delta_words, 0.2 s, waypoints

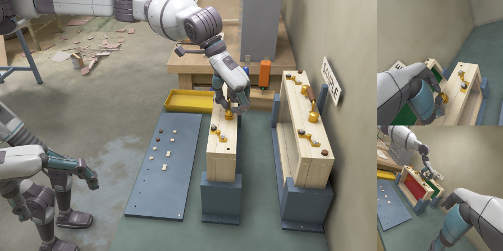R -281 436 361, 27 96 11, 90 -29 33, 119, tips 21 -14 152, 30 130 154, 6 130 155. L 91 510 715, 0 100 1, -74 -1 68, 1, tips 23 -43 133, 27 -75 136, 9 -54 92. Base. Camera 783, -4 62 79, 100 6 0

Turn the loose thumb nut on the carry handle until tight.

R down 1t500500500 L left 1 ccw 19 open 1t501500499i500499499m500500500 B500500500
